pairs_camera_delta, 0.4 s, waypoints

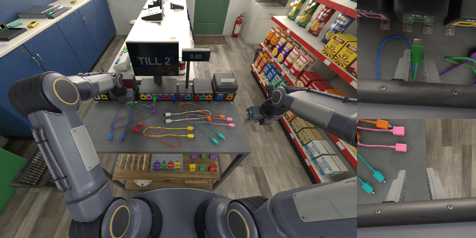R 330 7 625, 0 31 95, 100 0 0, 31. L -290 -96 811, 0 31 95, 100 0 0, 17. Base. Head 0 52. Camera 1505, 0 -62 -79

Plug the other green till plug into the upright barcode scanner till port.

R: position x=+0 y=+0 z=+0 | L: position x=-1 y=-16 z=+16 rotation rx=+0.0 ry=+0.0 rz=+0.0 grip=-17 | base forward=+0 left=+0 turn_left=+0.0 | head pan=-0.1 tilt=-0.1
